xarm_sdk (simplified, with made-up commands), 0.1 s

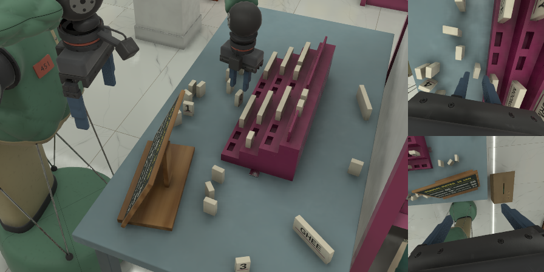R 487 -371 362, 0 0 -100, 0 -100 0, 110. L 674 97 74, 0 0 -100, 95 -31 0, 30. Base. Camera 813 -919 877, -16 69 -70, 97 24 0
right.set_servo_cartesian([486.9, -371.2, 361.5, -179.9, 0.1, 0.0])
right.set_gripper_position(850)
left.set_servo_cartesian([674.2, 96.6, 74.1, -180.0, 0.2, 71.8])
left.set_gripper_position(231)
base.move(0.0, 0.0, 0.0)

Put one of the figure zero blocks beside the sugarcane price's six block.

right.set_servo_cartesian([487.0, -371.3, 361.4, -179.9, 0.1, 0.0])
left.set_servo_cartesian([675.3, 96.6, 68.0, -180.0, 0.2, 71.9])
base.move(0.0, 0.1, 0.0)
